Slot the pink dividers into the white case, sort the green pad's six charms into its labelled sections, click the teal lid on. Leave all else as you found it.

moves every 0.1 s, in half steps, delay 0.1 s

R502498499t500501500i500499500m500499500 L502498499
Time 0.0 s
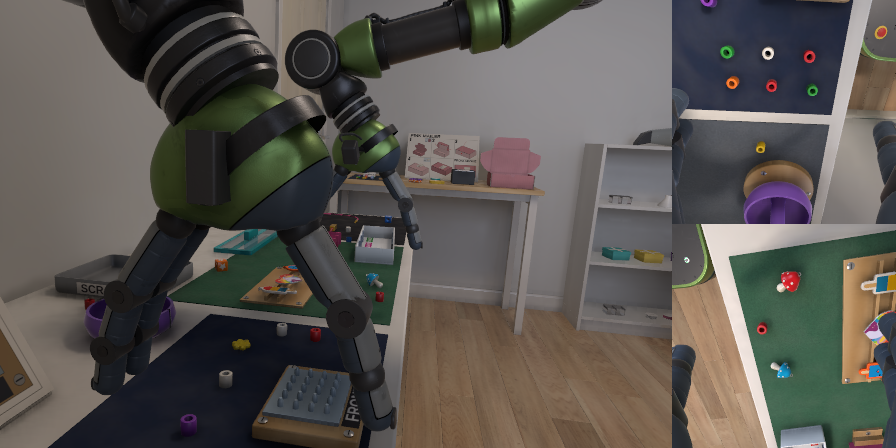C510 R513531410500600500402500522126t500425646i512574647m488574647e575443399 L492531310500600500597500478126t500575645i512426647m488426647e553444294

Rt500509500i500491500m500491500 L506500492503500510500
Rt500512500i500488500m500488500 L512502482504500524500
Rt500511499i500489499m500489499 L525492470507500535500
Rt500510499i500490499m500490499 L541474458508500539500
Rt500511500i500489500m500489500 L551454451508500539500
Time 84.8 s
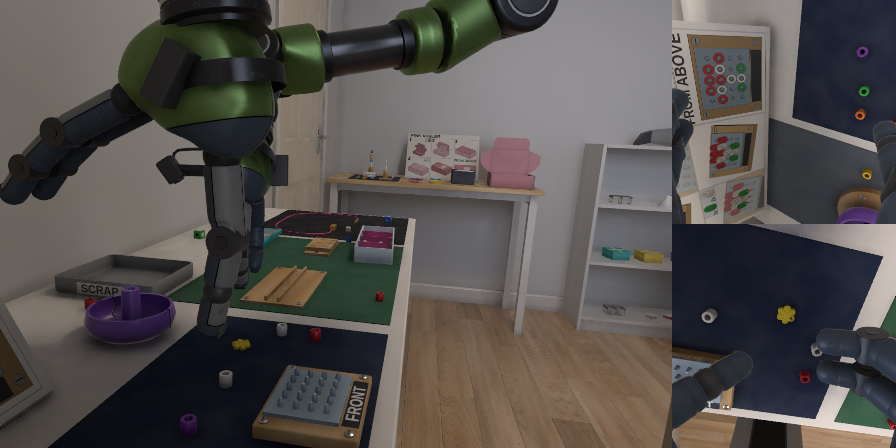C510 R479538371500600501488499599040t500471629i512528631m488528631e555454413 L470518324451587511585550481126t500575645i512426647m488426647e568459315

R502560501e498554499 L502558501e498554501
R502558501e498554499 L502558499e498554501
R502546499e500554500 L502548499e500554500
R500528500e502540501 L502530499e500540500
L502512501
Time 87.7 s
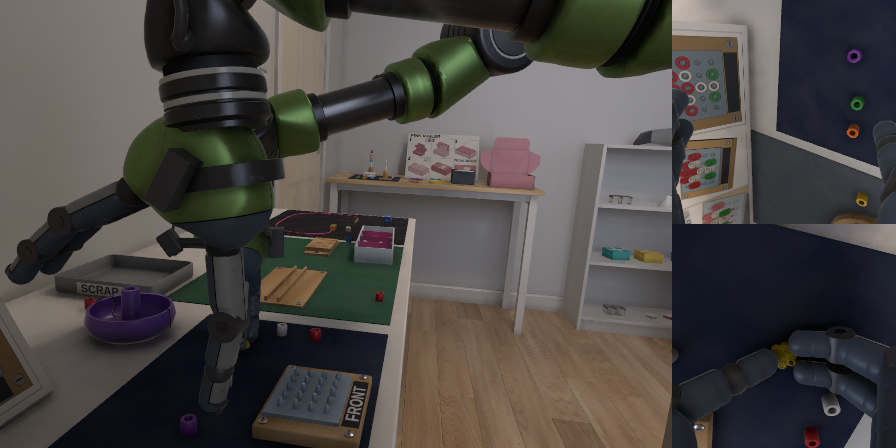C510 R479556371500600500487500599008t500486629i512510631m488513631e552464412 L470530324451587511585550481126t500575645i512426647m488426647e568471315

Ri500495500
Rt500503499i500499499m500498499
hold
Rm500497499
R502496501
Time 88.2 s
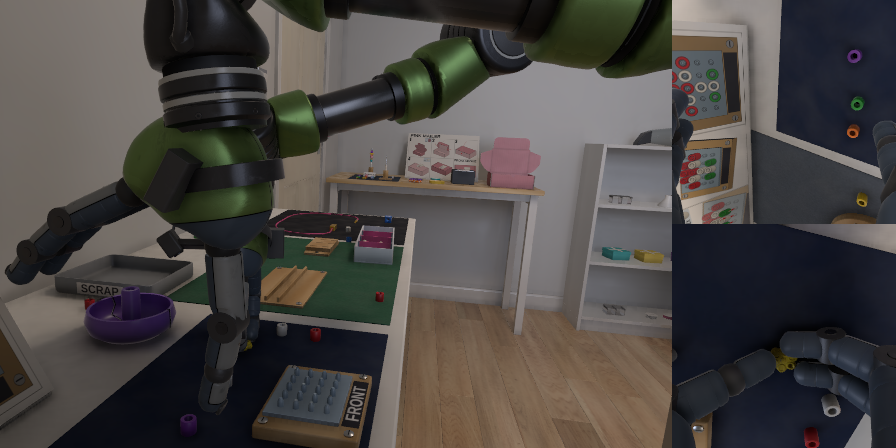C510 R479556371500600500487500599006t500487629i512507630m488513631e552464412 L470530324451587511585550481126t500575645i512426647m488426647e568471315

R502488501
R502476501
R502462499
R502462499
R502472501
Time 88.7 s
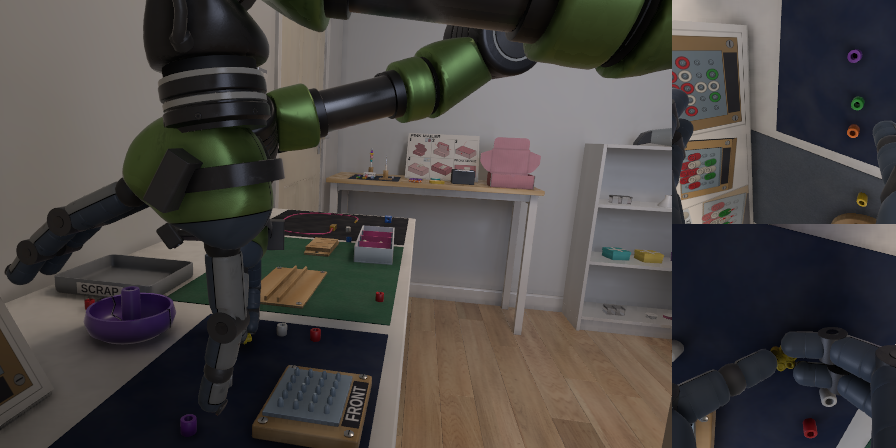C510 R479552371500600500487500599006t500487629i512507630m488513631e554465413 L470530324452587511585550481126t500575645i512426647m488426647e568471315

hold
hold
hold
R511496526500510500500
R520494553500522500500
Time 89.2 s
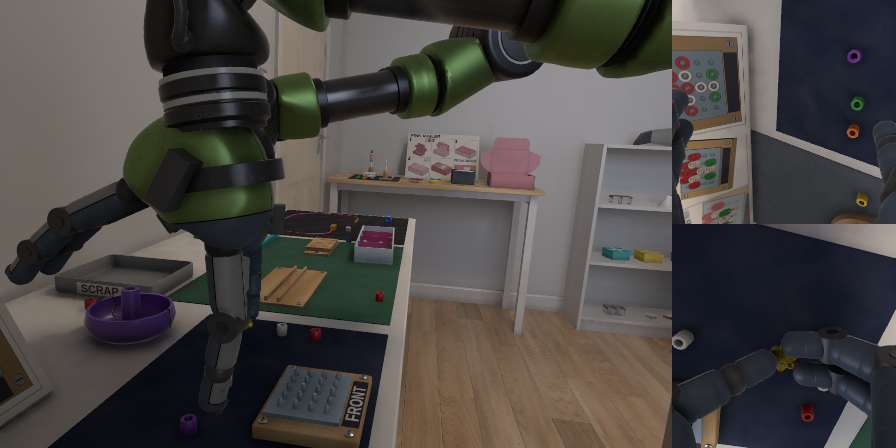C510 R479549372500600500488500599006t500487629i512507630m488513631e555466414 L470530324452587511585550481126t500575645i512426647m488426647e568471315

R531490587500534500500
R539488608500540500500
R542486621500544500500
R545488625500546500500
R543488625502548501500
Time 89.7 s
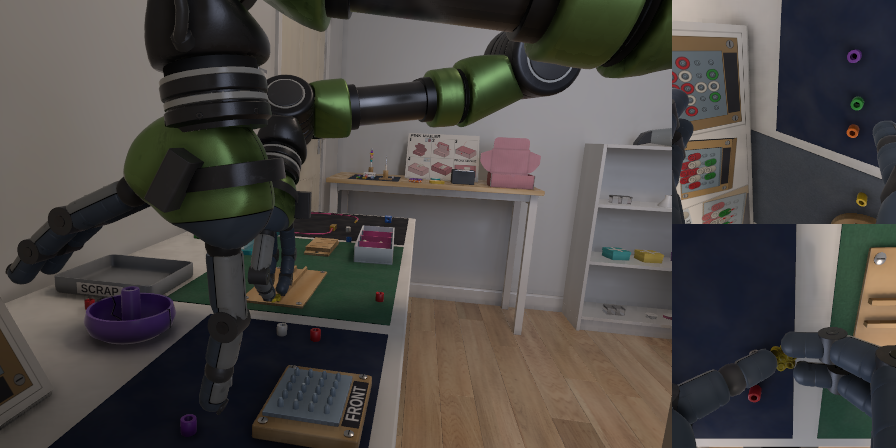C510 R486547394500600499516501599006t500487629i512507630m488513631e572470421 L470530325451587511585550481126t500575645i512426647m488426647e568471315

R543490625502548499500t500503499i500499500
R543490625502548499500
R545492625502548499500t500503498i500499499
R545492625502548501500t500504498i500499499m500496498
R545492625502548499500
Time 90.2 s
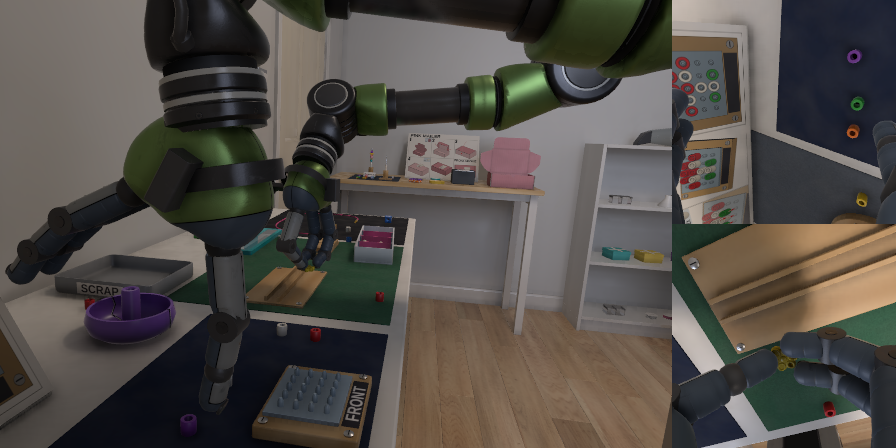C510 R496545420500600500549500587005t500487629i512506630m488514631e588471423 L470530325451587511585550481126t500575645i512426647m488426647e568471315

R543494625502548499500
R543494625502546499500i500499500 L502498499
R543496625502546499500
R543496625502546499500
R543498625502548499500
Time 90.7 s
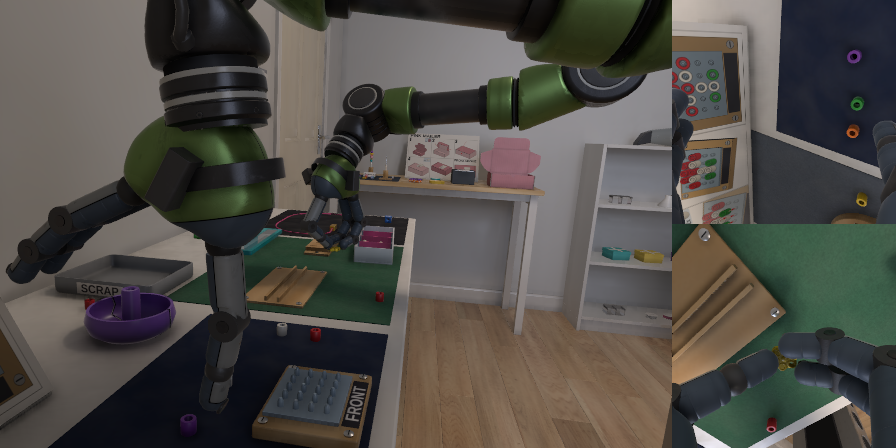C510 R505544446500600500575500566005t500488629i512505629m488514631e594471419 L470530325451587511585550481126t500575645i512426647m488426647e568471315

R543498625502548499500
R543498625502548499500
R542500628502548499500
R542500628502548499500
R542502628502548499500
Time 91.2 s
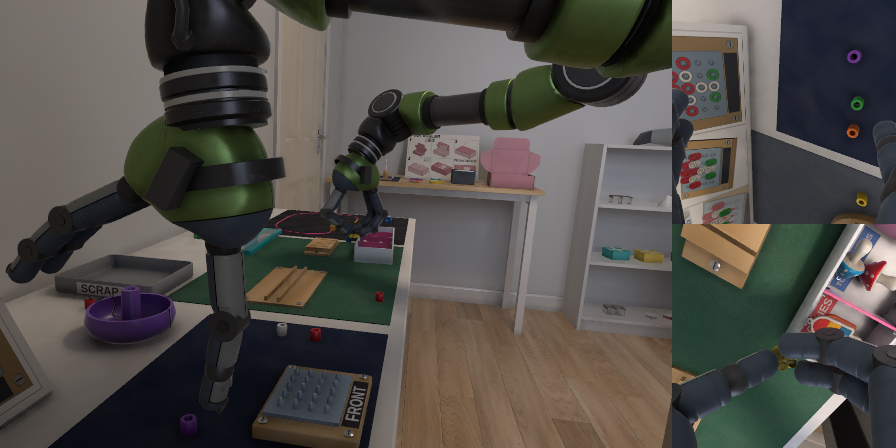C510 R514544472500600499593500536005t500488629i512505629m488514631e591471419 L470530325451587511585550481126t500575645i512426647m488426647e568471315

R544502627502548499500
R544502627502546499500
R544502627501546498500
R543506623501546498500
R537512608501542498500
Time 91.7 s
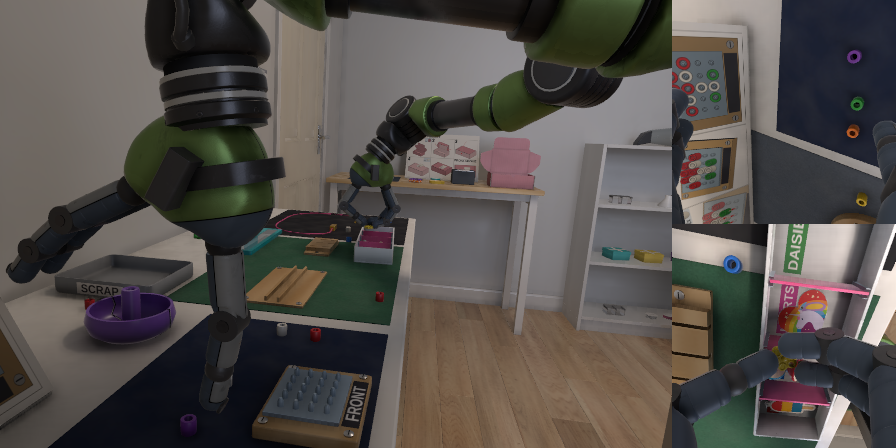C510 R523545498500600499600500503005t500488629i512505629m488514631e584471426 L470530325451587511585550481126t500575645i512426647m488426647e568471315

R530520585502534499500
R520526553
R510528524
R503520505502502499500t500502499i500501500
Rt500501499
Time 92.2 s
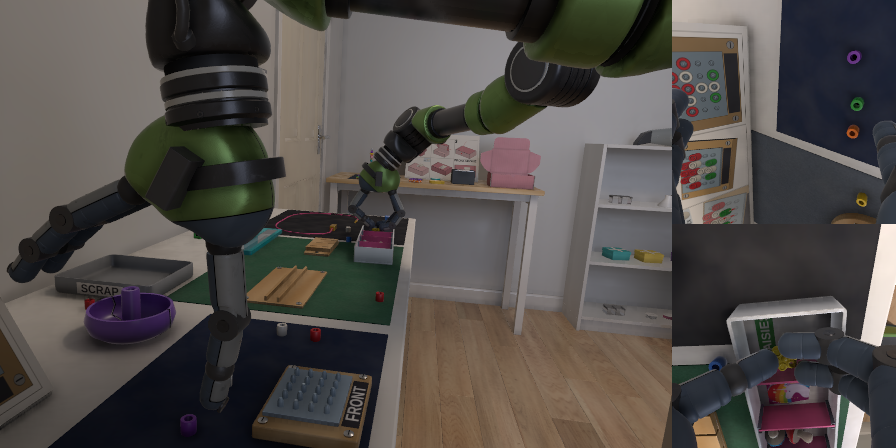C510 R527550509500600500599500488005t500488629i512505629m488514631e581471433 L470530325451587511585550481126t500575645i512426647m488426647e568471315

Rm500496498
R502500499
hold
hold
Rt500501499m500498499
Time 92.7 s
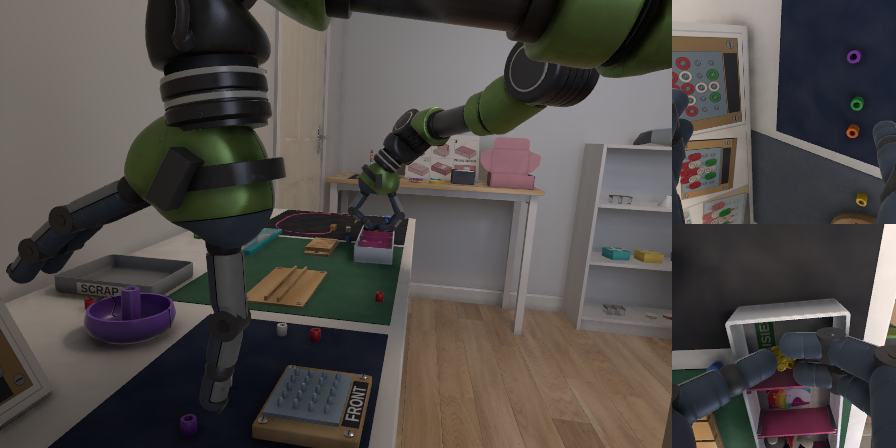C510 R527550509501600500599499488005t500487629i512506629m488513631e581471433 L470530325451587511585550481126t500575645i512426647m488426647e568471315

Rt500501500m500500501
Rt500498500i500502500m500502500
Rt500497500i500503500m500503500
Ri500504500m500504500
Rm500503500
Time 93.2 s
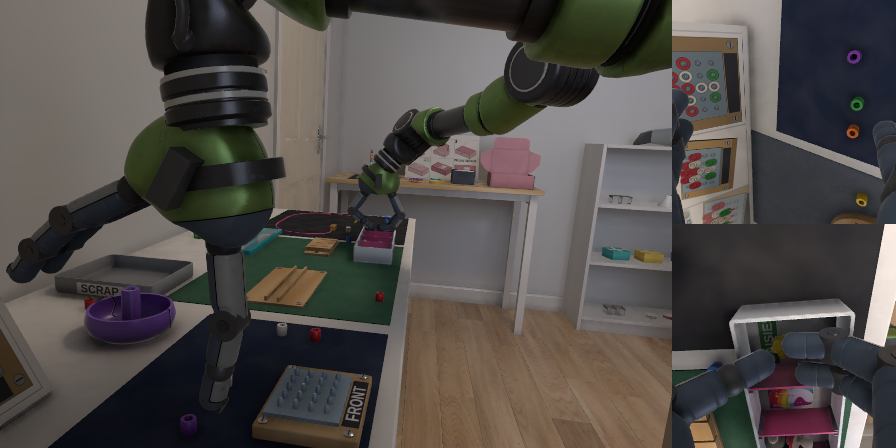C510 R527550509501600500599499488010t500484629i512509629m488515631e581471433 L470530325451587511585550481126t500575645i512426647m488426647e568471315

hold
hold
R501488498
R501472498
R501456498i500504501m500499500
R501450498i500505501
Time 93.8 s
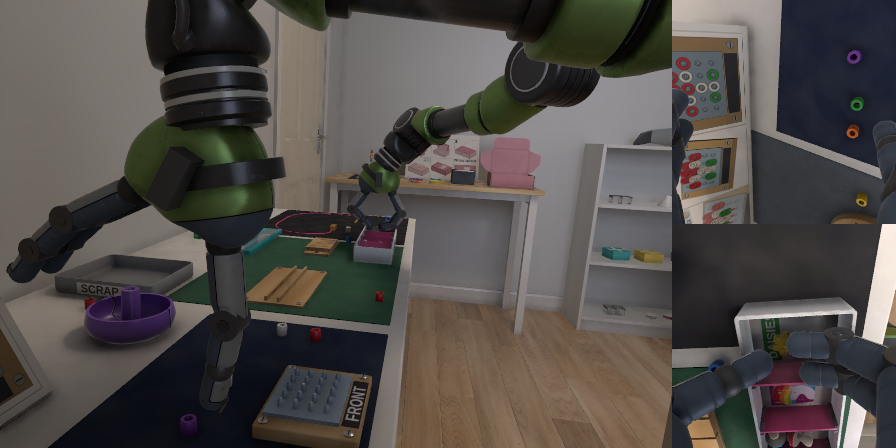C510 R527548509500600500599500487012t500484629i512511630m488517631e582471432 L470530325451587511585550481126t500575645i512426647m488426647e568471315

R502456499
hold
Rt500499501
hold
hold
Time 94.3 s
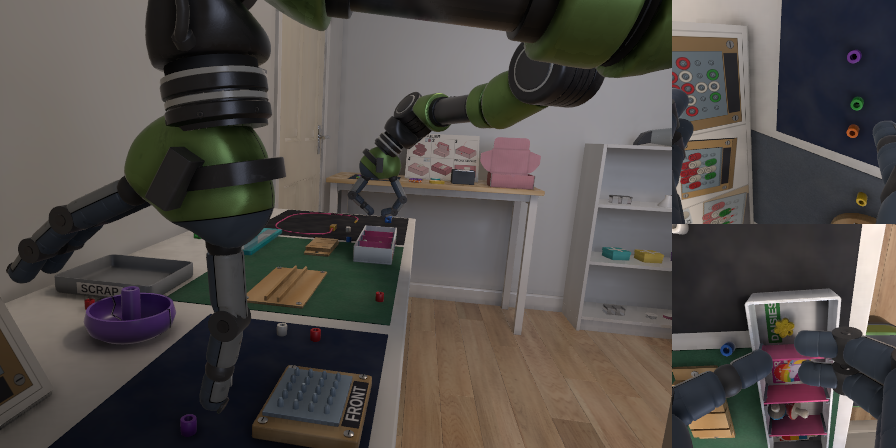C510 R527541509501600500599499488015t500483630i512515631m488516631e582471431 L470530325451587511585550481126t500575645i512426647m488426647e568471315

Rt500497502i500503502m500502502
R501498498t500485512i500515511m500514511
Rt500464518i500536518m500535517
Rt500452513i500547513m500547513
Rt500460504i500541504m500541504
Rt500477498
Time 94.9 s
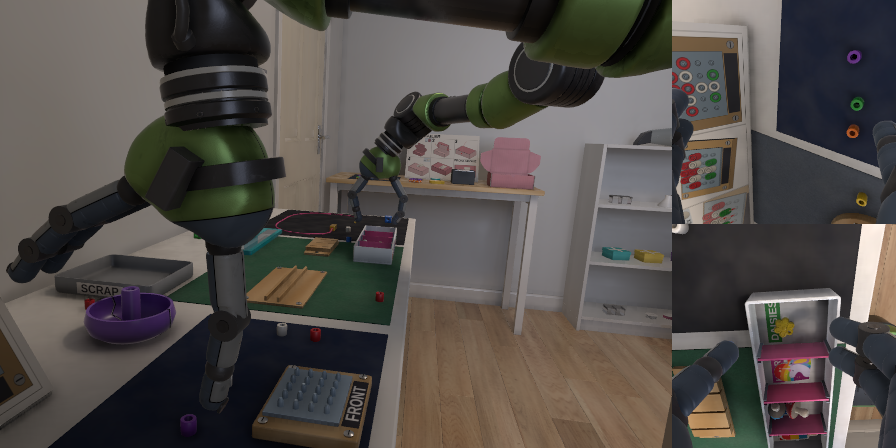C510 R527541509501600500599499488099t500441648i512557649m488557649e582471431 L470530325451587511585550481126t500575645i512426647m488426647e568471315

Rt500490498i500511498m500511498
hold
hold
R463498491500502500500t500508500i500492500m500492500
R423498483t500512500i500489500m500488500
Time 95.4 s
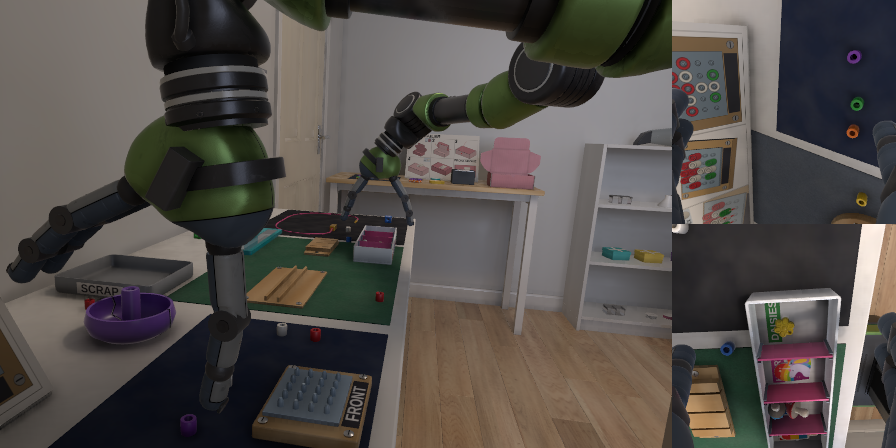C510 R526541509501600500599499487126t500427646i512571647m488572647e582471431 L470530325451587511585550481126t500575645i512426647m488426647e568471315

R386496474t500510499i500490499m500489499
R370496470500502500500t500510499i500490499m500490499
R361496468t500510500i500489500m500489500
R361496466501504502500t500511500i500488500m500488500
R361496466t500511500i500488500m500488500
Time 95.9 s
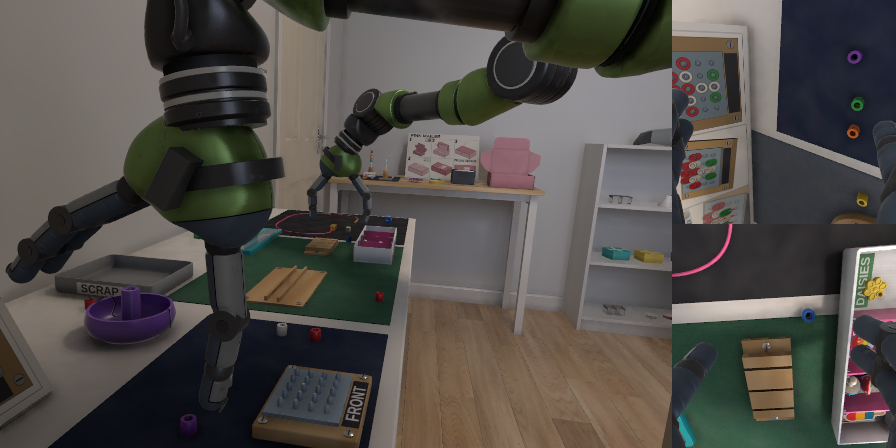C510 R500541504501600500599499486090t500445646i512552647m488552647e573469438 L470530325451587511585550481126t500575645i512426647m488426647e568471315

R361496466t500511500i500488500m500488500
R359496469501502502500t500511500i500488500m500488500
R361496468501502502500t500511500i500488500m500488500
R368496470t500512500i500488500m500488500
R385496472501502502500t500512500i500488500m500488500
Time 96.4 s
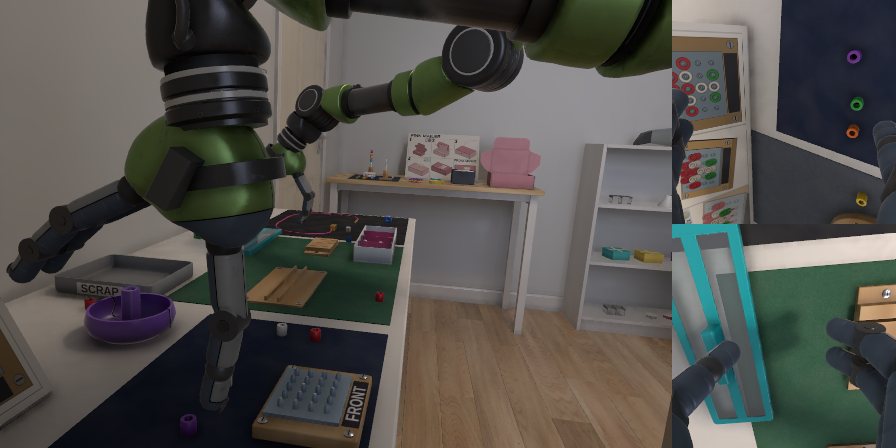C510 R470541498501600501599499484054t500463646i512534647m488534647e555463446 L470530325451587511585550481126t500575645i512426647m488426647e568471315

R423496481t500512500i500488500m500488500
R462496487t500503500i500499500m500499500
Rt500505498i500496499m500496499
Rt500504500i500496500m500496500
Rt500505500i500495500
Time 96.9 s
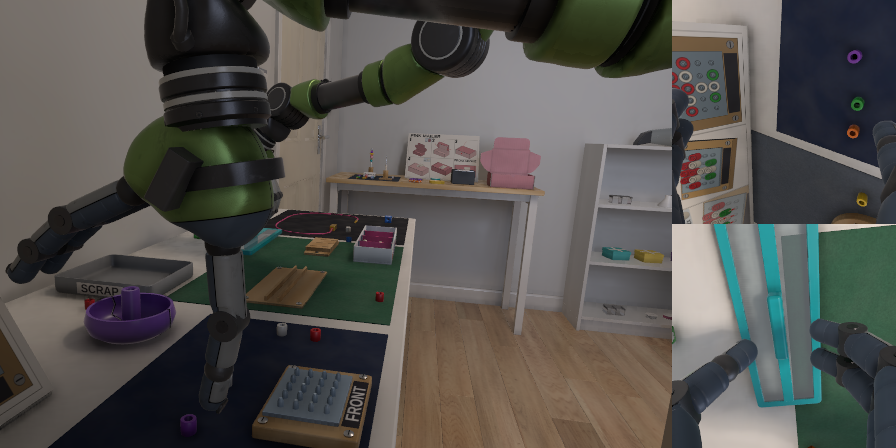C510 R460541496500600501599500483033t500474645i512525646m488524646e547459448 L470530325451587511585550481126t500575645i512426647m488426647e568471315

R502498499t500504500m500497500
Rt500503499i500497499m500497499
Rt500501500i500499500m500499500
Rt500504499i500497499m500497499
Rt500501500i500499500m500499500
Rt500499500i500501500m500501500
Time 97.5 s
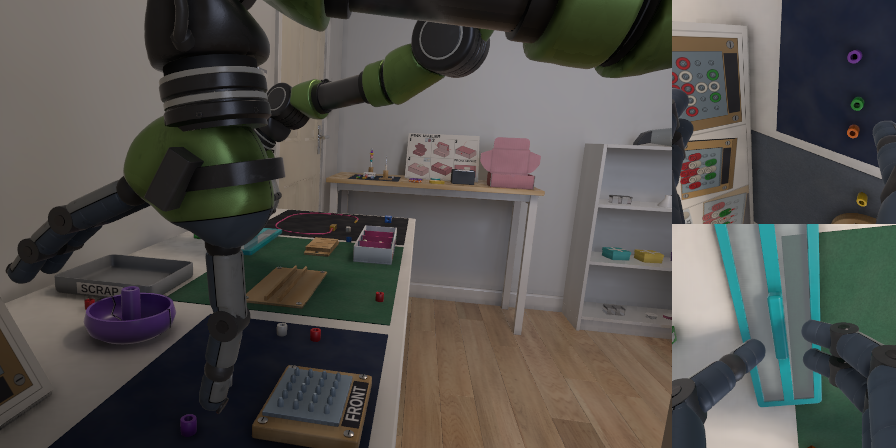C510 R460541496500600501599500483023t500479645i512520646m488520646e547459448 L470530325451587511585550481126t500575645i512426647m488426647e568471315

Rt500498501m500501501
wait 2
R497516503
R493532506500498500500
R493544506
R497544503
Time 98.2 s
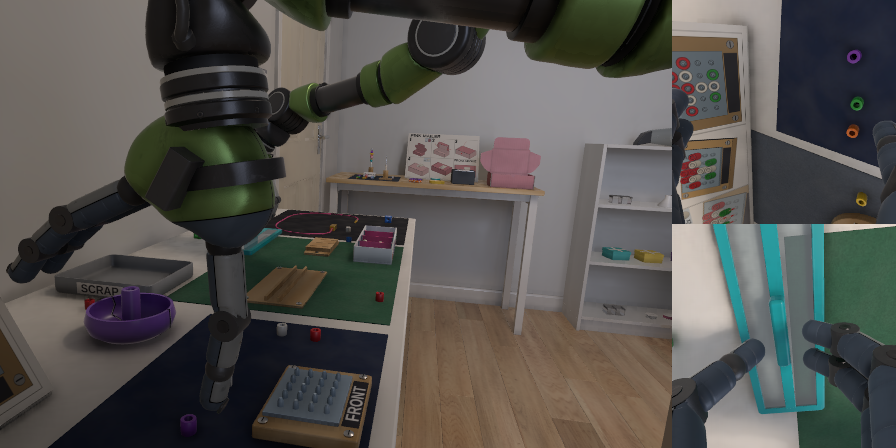C510 R459544496500600501599500484026t500477646i512521646m488521647e546458449 L470530325451587511585550481126t500575645i512426647m488426647e568471315

R500530500
hold
R502502499
hold
hold
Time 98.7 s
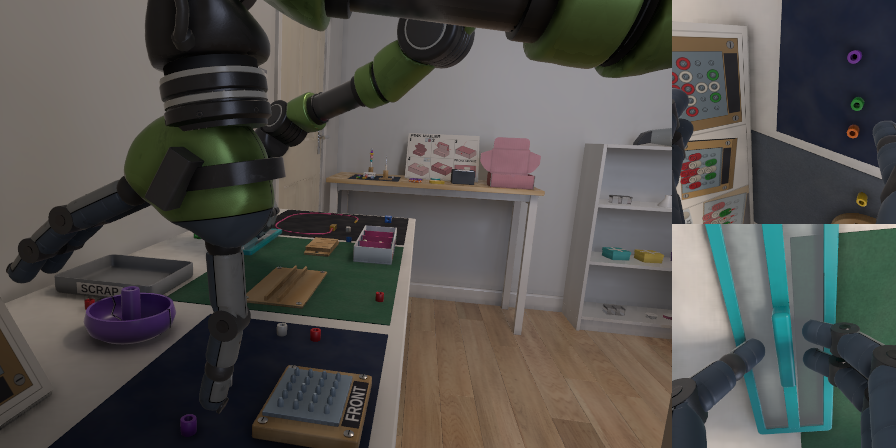C510 R459549497500600501599500484026t500477646i512521646m488521647e542455452 L470530325451587511585550481126t500575645i512426647m488426647e568471315

hold
hold
hold
R501496498
hold
hold
R501498498
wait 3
Rt500505500i500496501m500494500
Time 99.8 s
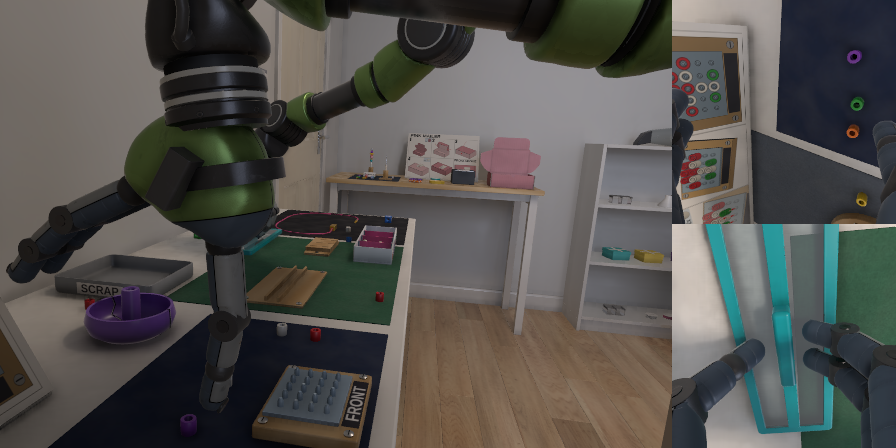C510 R459549497500600501599500484026t500477646i512521646m488521647e542455452 L470530325451587511585550481126t500575645i512426647m488426647e568471315

hold
Rt500505500i500495500m500494500
Rt500505500i500494500m500494500
Rt500505500i500494500m500494500
Rt500505500i500494500m500494500
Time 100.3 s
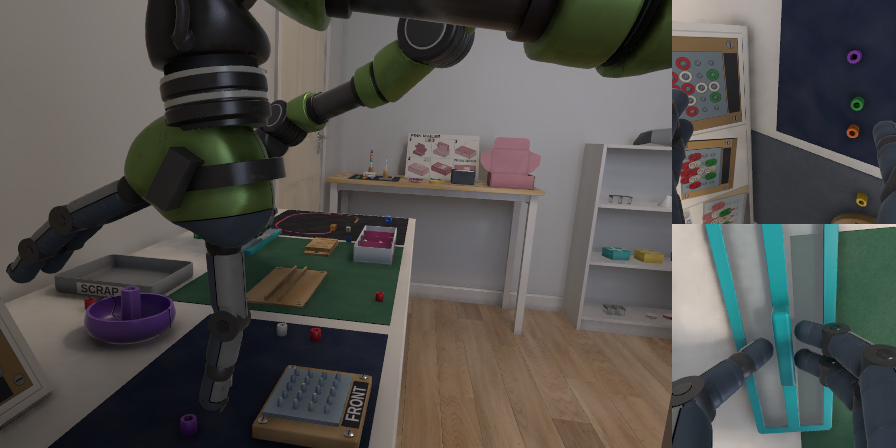C510 R459549497500600501599500484011t500485646i512514647m488513647e542455452 L470530325451587511585550481126t500575645i512426647m488426647e568471315

Rt500501500i500494500m500499500
Ri500497500m500499499
Rt500513494i500491496m500489495
Rt500526487i500482491m500480491
Rt500533480i500476486m500473486
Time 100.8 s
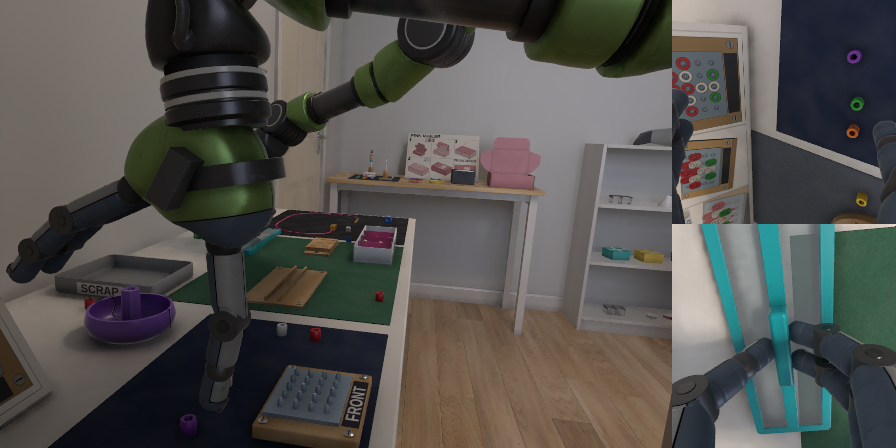C510 R459549497500600501599500484006t500487645i512510647m488511647e542455452 L470530325451587511585550481126t500575645i512426647m488426647e568471315

hold
R502490499t500530481i500476487
R502478499
R502470499
R502464499
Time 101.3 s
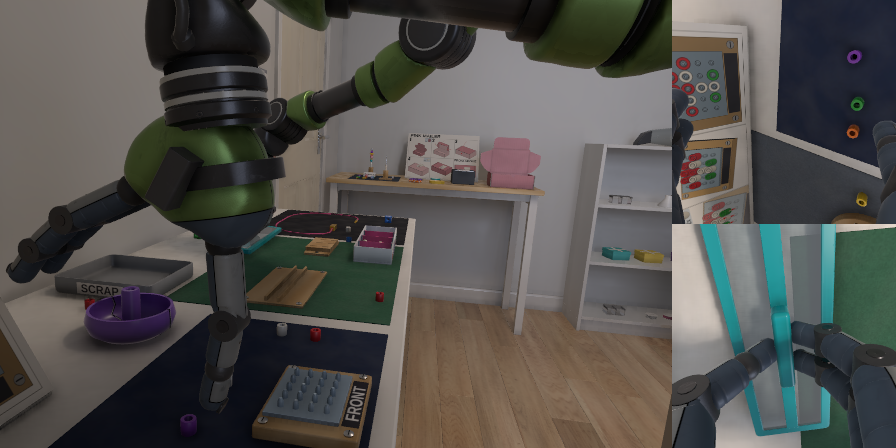C510 R459547497500600501599500484005t500489644i512511646m488511647e543456451 L470530325451587511585550481126t500575645i512426647m488426647e568471315

R501470498
R501480498
R501490498
hold
hold
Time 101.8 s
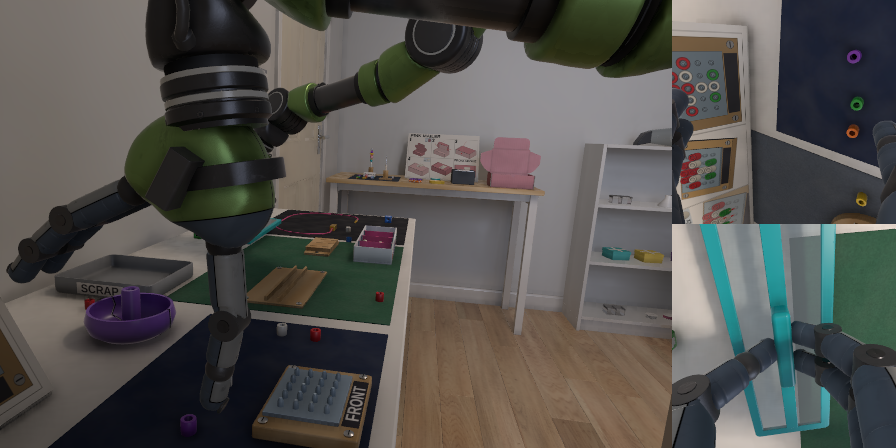C510 R459543497500600501599500484005t500489644i512511646m488511647e545457450 L470530325451587511585550481126t500575645i512426647m488426647e568471315

hold
R531492498
R561486496499498498500t500529483i500475486
R597482493
R620478493499498496500
R634478490497498497500
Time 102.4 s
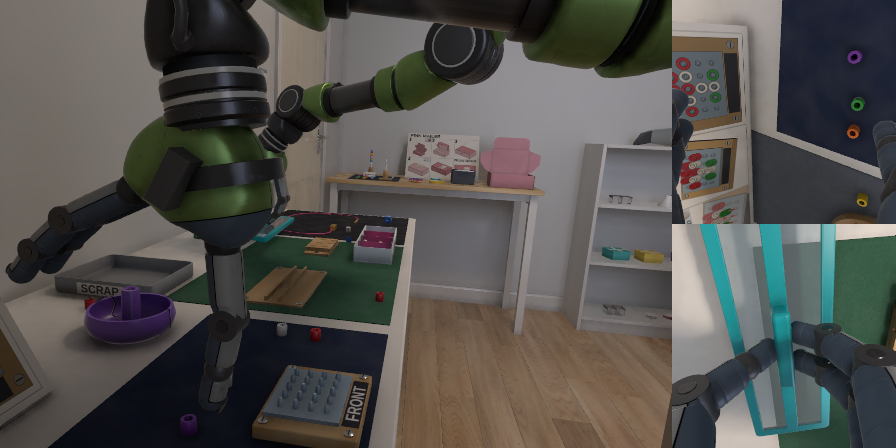C510 R472541496501600500599499485005t500489644i512511646m488511647e557464444 L470530325451587511585550481126t500575645i512426647m488426647e568471315

R638480491497498495500
R638484491
R638488491498498494500
R640492490
R640496490498498494500
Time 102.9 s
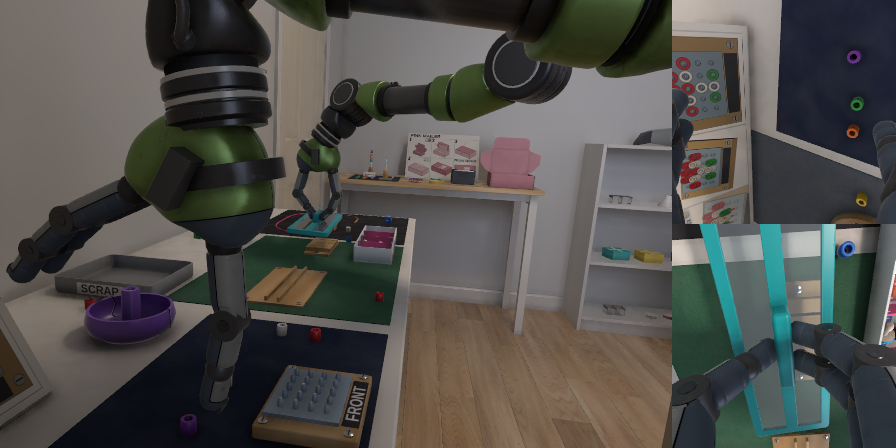C510 R500538494504600499599496486005t500489644i512511646m488511647e577470432 L470530325451587511585550481126t500575645i512426647m488426647e568471315

R640500490
R636504491498498494500
R620506491
R597506493
R561504496
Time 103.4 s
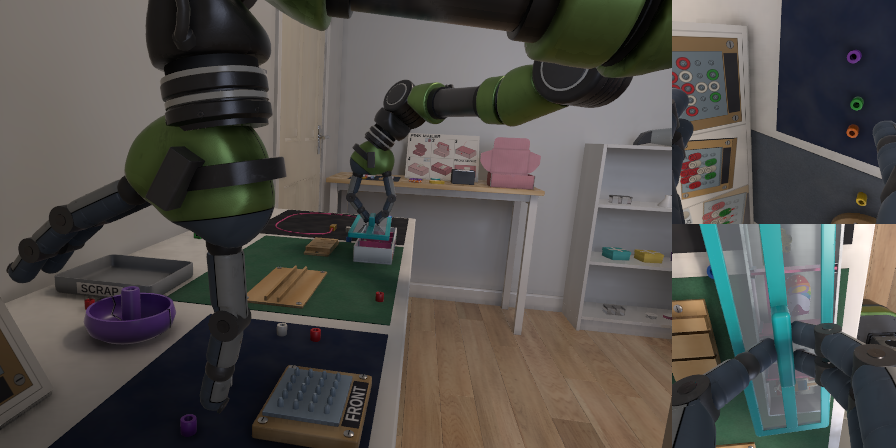C510 R527539492506600498599493487005t500489644i512511646m488511647e589471419 L470530325451587511585550481126t500575645i512426647m488426647e568471315

R531500498
hold
R504498499499500498500
hold
hold
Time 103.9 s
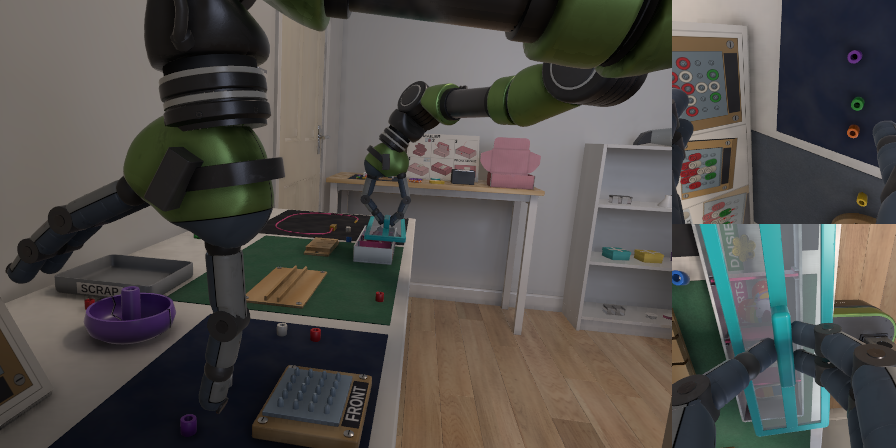C510 R531539491507600498599492488005t500489644i512511646m488511647e589471418 L470530325451587511585550481126t500575645i512426647m488426647e568471315

R491502496501502498500
R480506493501504498500
R475512490501506498500
R477514492501506498500t500528484i500474486
R486512493
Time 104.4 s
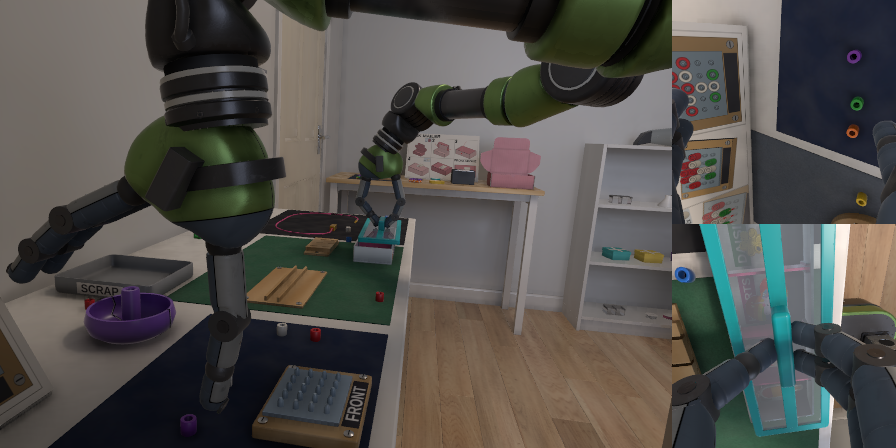C510 R527541490509600498598491485005t500489644i512511646m488511647e589471419 L470530325451587511585550481126t500575645i512426647m488426647e568471315

R495510497
R499510498
R502510499
R502510499
R502512499
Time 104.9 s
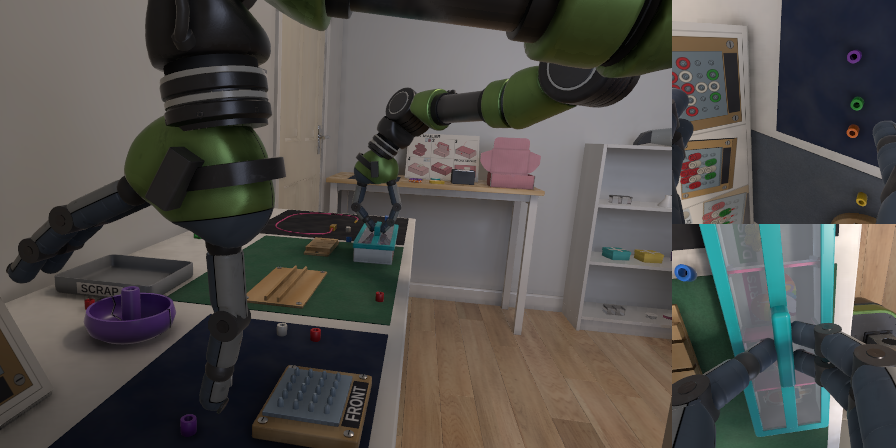C510 R526543490510600498598490484005t500489644i512511646m488511647e589471420 L470530325451587511585550481126t500575645i512426647m488426647e568471315

R502514499i500474485m500473485
R502518499
R502522499
R502526499
R502528499t500529482i500475487m500473486
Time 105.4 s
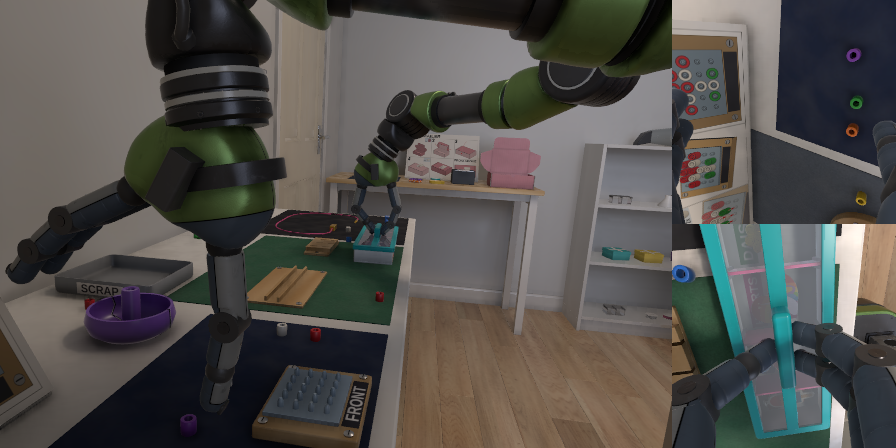C510 R526544490509600499598491484005t500489644i512511646m488511646e588471420 L470530324451587511585550481126t500575645i512426647m488426647e568471315

R504532499
hold
R504530499
R504522499
R504512499
R504504499
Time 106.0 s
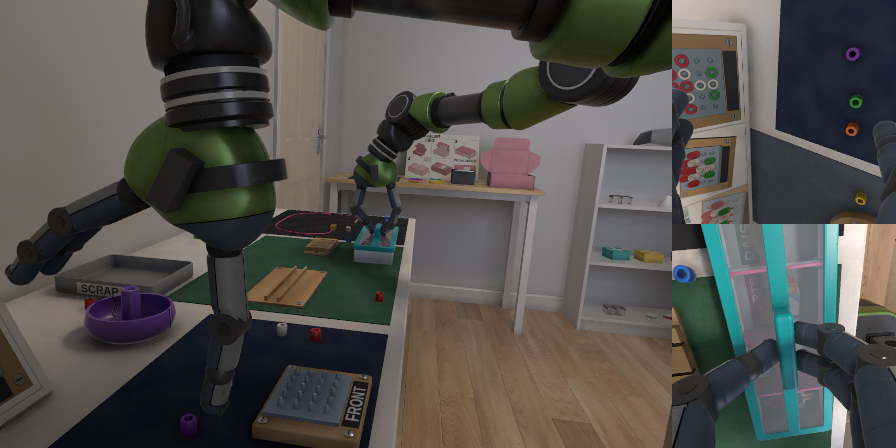C510 R526544490509600499598491484005t500490643i512512646m488512646e588471420 L470530324451587511585550481126t500575645i512426647m488426647e568471315

R504496499
R504492499
R504488499
hold
hold
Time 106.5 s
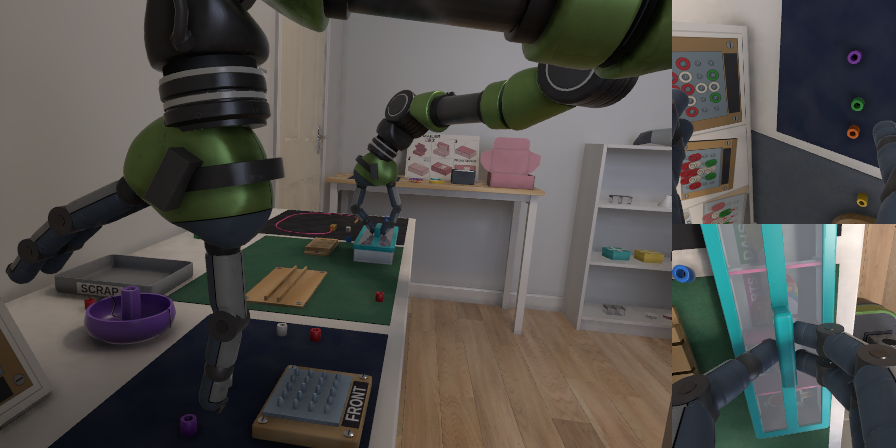C510 R526543490510600498598490484005t500490643i512512646m488512647e589471420 L470530325452587511585550481126t500575645i512426647m488426647e568471315

hold
hold
hold
R500502500
R500506500
hold
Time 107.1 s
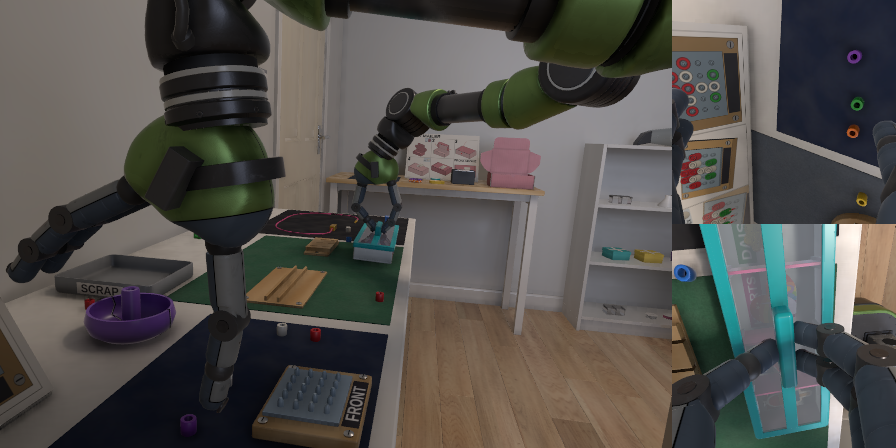C510 R526543490510600498598490484005t500490643i512512646m488512647e589471420 L470530325451587511585550481126t500575645i512426647m488426647e568471315

hold
hold
Rt500522488i500480491m500479490
Rt500508497i500493498m500492498
Rt500499500i500501500m500501500
Rt500498500i500502500m500502500
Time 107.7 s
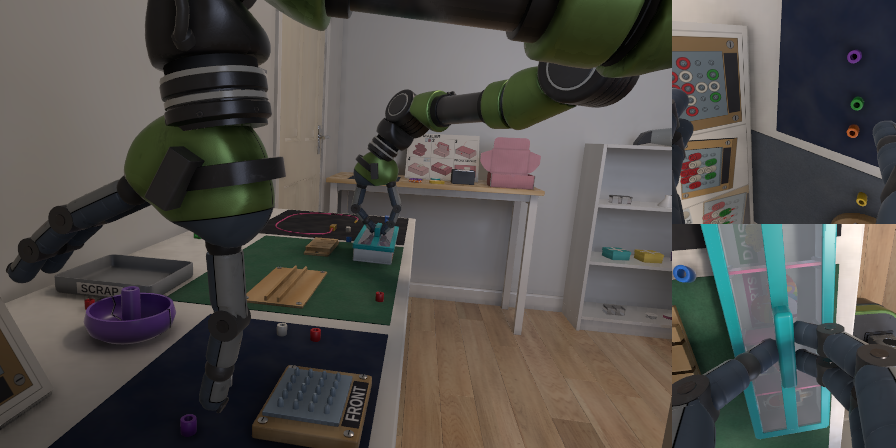C510 R526543490510600498598490484007t500489644i512513647m488513647e589471420 L470530325451587511585550481126t500575645i512426647m488426647e568471315

Rt500498499i500503499m500503499
Rt500497500i500504500m500504500
Rt500490501i500508500m500509500
hold
Rt500493501i500505500
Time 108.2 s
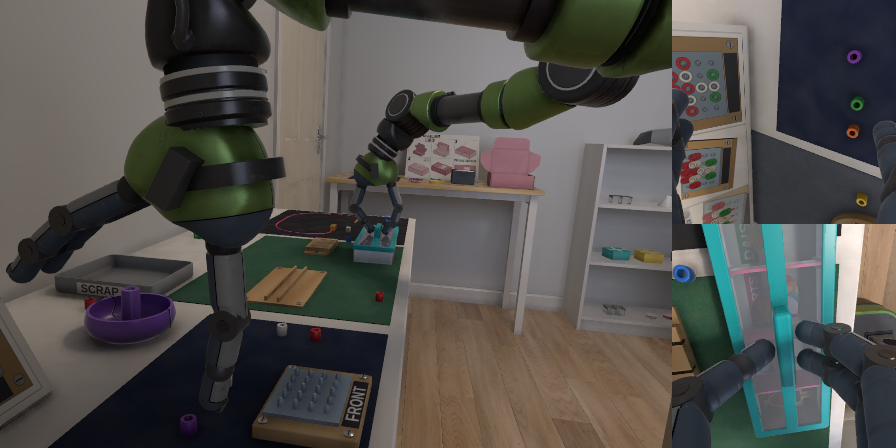C510 R526543490509600498598490484022t500481644i512519646m488520647e589471420 L470530325451587511585550481126t500575645i512426647m488426647e568471315

Rt500497501
R502496499t500498501
R502472499t500498501
R502446499t500498501
R502426499t500499500
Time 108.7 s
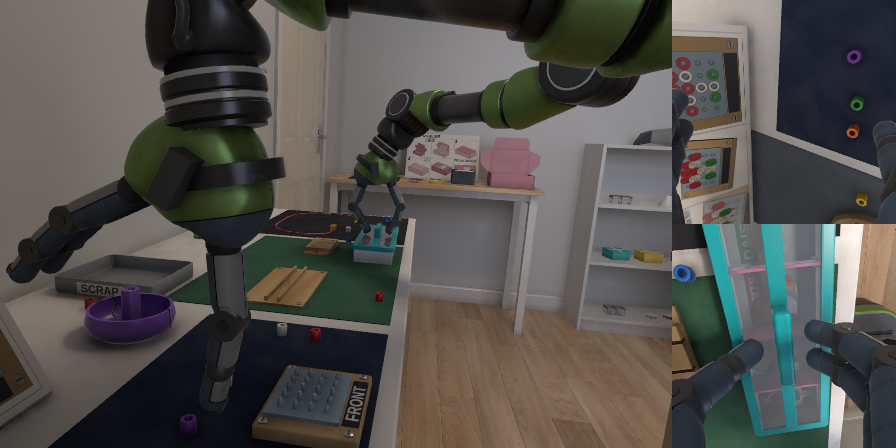C510 R526541490509600499598490484030t500476645i512523647m488523647e589471419 L470530325451587511585550481126t500575645i512426647m488426647e568471315

R501424498
R501446498
R501470498
hold
hold
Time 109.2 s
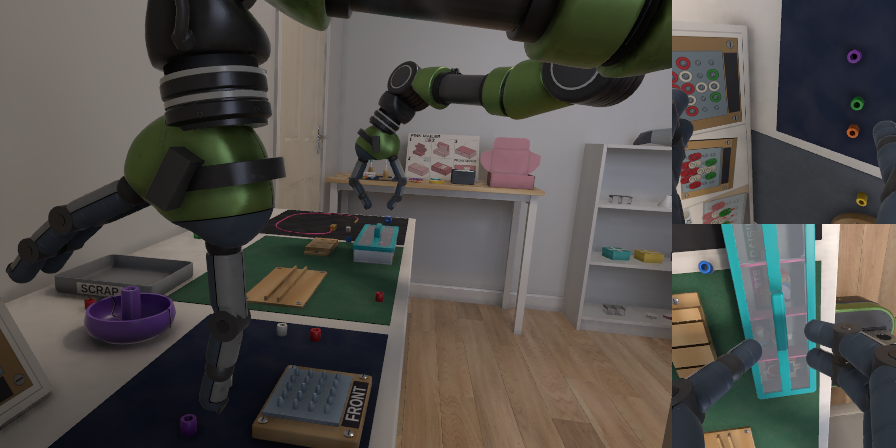C510 R526530490509600499598490484031t500475645i512523647m488523647e590471419 L470530325451587511585550481126t500575645i512426647m488426647e568471315

hold
hold
hold
hold
hold
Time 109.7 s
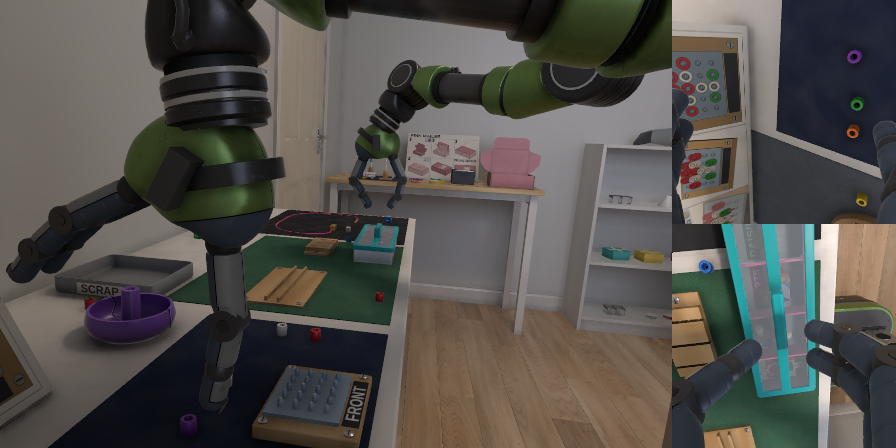C510 R526530490509600498598490484031t500475645i512523647m488523647e590471419 L470530325451587511585550481126t500575645i512426647m488426647e568471315

hold
hold
hold
hold
hold
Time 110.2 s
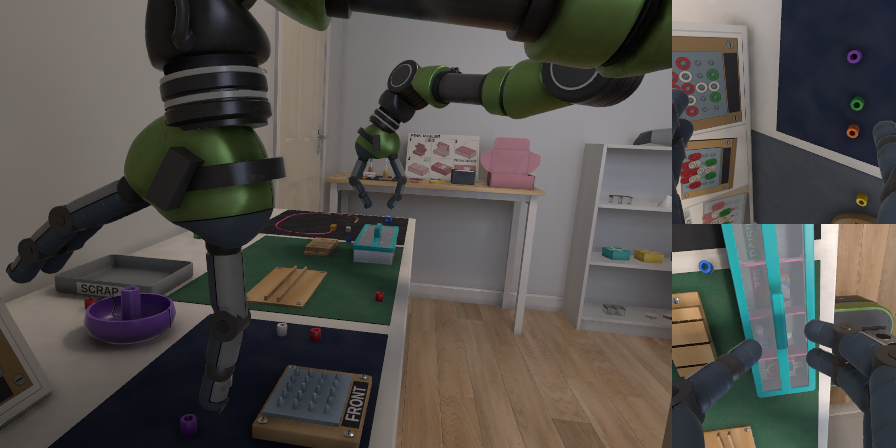C510 R526530490509600498598490484031t500475645i512523647m488523647e590471419 L470530325451587511585550481126t500575645i512426647m488426647e568471315

done
